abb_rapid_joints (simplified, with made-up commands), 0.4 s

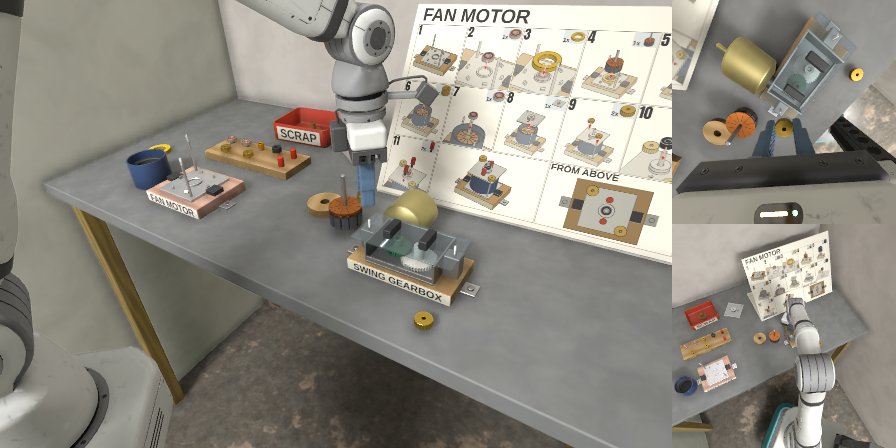R joints 64 20 103 -1 57 -152, 280 -449 126, -1 0 -100, -100 3 1, 24. Torso joints 498. Base. Camera -285 -359 461, 82 -6 -56, -12 -99 -8
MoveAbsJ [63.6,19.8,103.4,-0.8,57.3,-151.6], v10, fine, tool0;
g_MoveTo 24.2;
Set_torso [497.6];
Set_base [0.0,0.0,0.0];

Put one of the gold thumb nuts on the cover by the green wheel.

MoveAbsJ [63.5,21.0,102.7,-0.3,56.5,-170.9], v30, fine, tool0;
g_MoveTo 13.4;
Set_base [-0.1,0.0,0.0];
